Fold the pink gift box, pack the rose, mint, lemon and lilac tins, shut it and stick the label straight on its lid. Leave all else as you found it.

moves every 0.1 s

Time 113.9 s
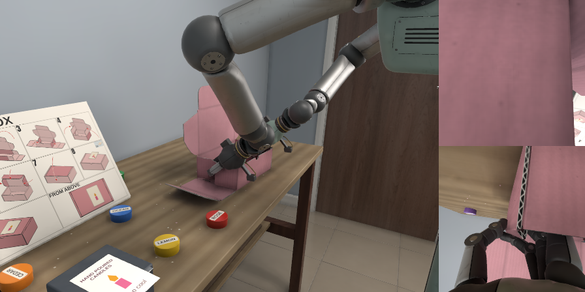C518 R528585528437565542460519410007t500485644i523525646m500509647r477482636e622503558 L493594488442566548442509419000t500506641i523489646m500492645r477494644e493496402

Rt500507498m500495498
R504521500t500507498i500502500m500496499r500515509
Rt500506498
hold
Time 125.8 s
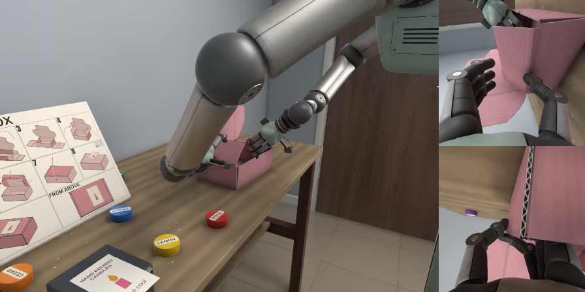C518 R529586530438566542460519411004t500487644i523517643m500509646r477480635e622503559 L495573478538513592478598495050t500530644i523462647m500462647r477462647e502504365

Lt500524501
Lt500526500i500499500
Lt500522500
L500505500499499500500i500501500m500501500r500501500
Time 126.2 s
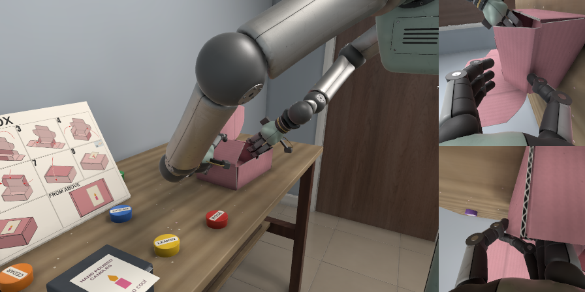C518 R529586530438566542460519411004t500487644i523517643m500509646r477480635e622503559 L495573478538513592479598495058t500537644i523462647m500461646r477461647e502504365

L502505502495496504500t500521500i500501500
L504506504490491508500t500521500
L505506504488489510500t500522500m500501500r500501500
L505501506489489512500t500508499i500501500m500501500r500501500
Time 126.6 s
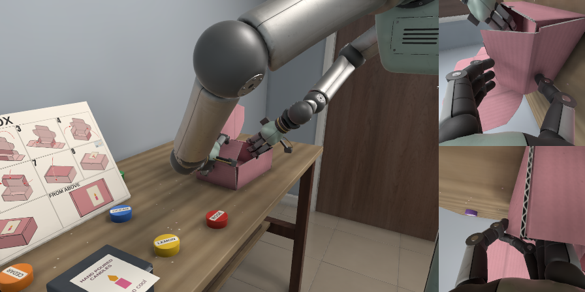C518 R529586530438566542460519411004t500487644i523517643m500509646r477480635e622504559 L496574479528524593472595484072t500551645i523462647m500462647r477462647e502500360

L505501505489490512500t500490500
L505501504489491512500t500490501i500502500m500502500r500502500
L504501505488492513500t500479500i500508499m500508499r500508499
L504502505488492513500t500488500i500506499m500505499r500505499
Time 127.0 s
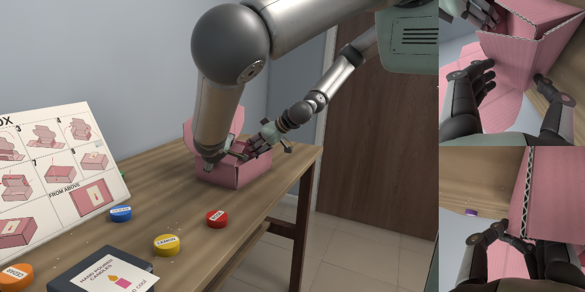C518 R529586530438566542460519411004t500487644i523517643m500509646r477480635e622503559 L498575481509543590459584464068t500549645i523463647m500463647r477463647e501496357

L503503505489492513500t500494500i500504500m500503500
L504504505489492514500t500496499i500505500m500504500r500504500
L503504504488492515500i500505500m500505500r500504500e497505511
L502505503488493515500t500495499r500504500e497507514
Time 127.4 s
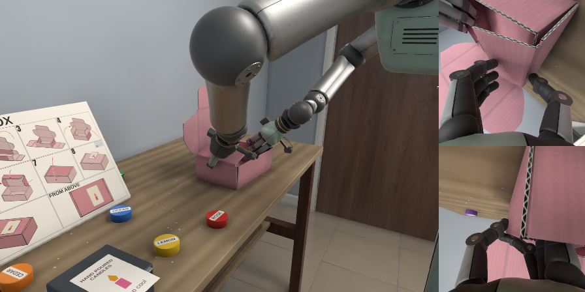C518 R529586530438566542460519411004t500487644i523517643m500509646r477480635e622503559 L499577483485559580448564443052t500539644i523469646m500469646r477470646e501497359

L501506503489493515500t500494500i500504500r500503500e498510515
L501506502489493515500t500493500i500506500m500505500r500505500
L500506502489493514500t500496500
L499505501489493514500t500499500m500502500r500503500
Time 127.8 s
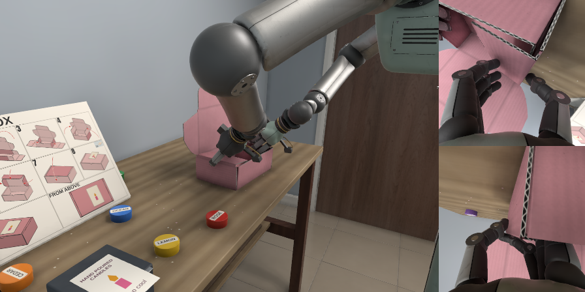C518 R529586530438566542460519410004t500487644i523517643m500509646r477480635e622503559 L499579484464565567442541429042t500534644i523472646m500474646r477474646e500502366

L499504500490494513500r500501500
L499504499491494512500
L498503499492494509500
L498502499493495506500
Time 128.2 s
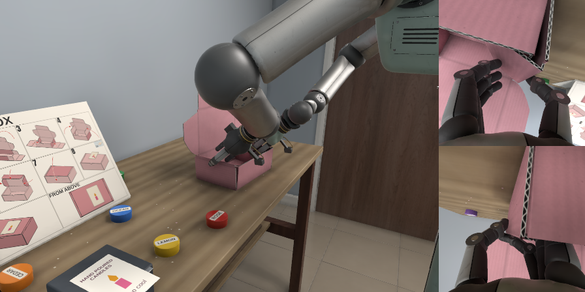C518 R529586530438566542460519410004t500487644i523517643m500509646r477480635e622503559 L499580484449566556443522421041t500534644i523474646m500475646r477475646e501508374

L497501498494496504500
L497501497495497504500
L496502497497497503500
L495502496498497501500
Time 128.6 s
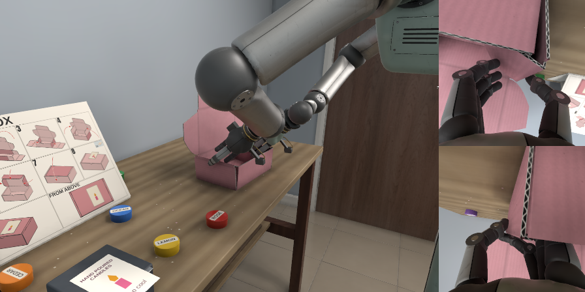C518 R529586530437566542460519410004t500487644i523517643m500509646r477480635e622503559 L498580483442567547446513417041t500534644i523471647m500474646r477475646e501509379

hold
Li500506499
L499500499500500500500
hold
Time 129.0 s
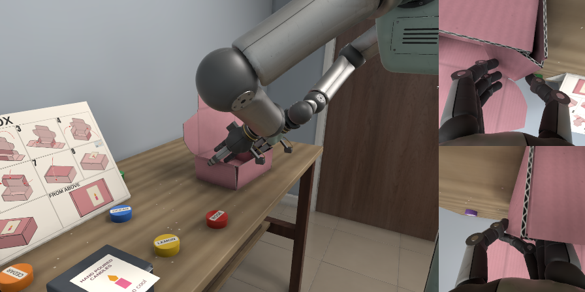C518 R529586530437566542460519410004t500487644i523517643m500509646r477480635e622503559 L498580482442567546447513416041t500534644i523469647m500474646r477475646e501509378

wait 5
Li500505499
Li500503499m500498500r500498500
Lt500501501i500499500m500495501r500494501
Li500497500m500493501r500492501
